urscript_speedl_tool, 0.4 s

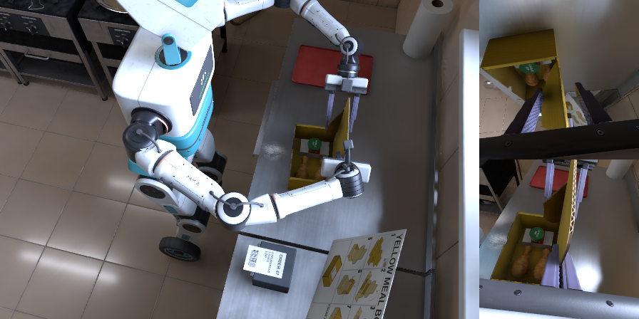R 284 1167 669, 11 70 71, 99 1 -16, 2. L 299 1197 796, -12 70 -71, 99 0 -16, 62. Base. Camera 2185, -2 87 49, 100 2 0

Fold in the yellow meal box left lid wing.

speedl(in_tool([0.000, 0.000, 0.000, 0.00, 0.00, 0.00]), a=5) # right
rq_move(255) # right
speedl(in_tool([-0.011, 0.010, 0.012, 0.00, 0.00, 0.00]), a=5) # left
rq_move(151) # left
set_base([0.000, 0.000, 0.000])
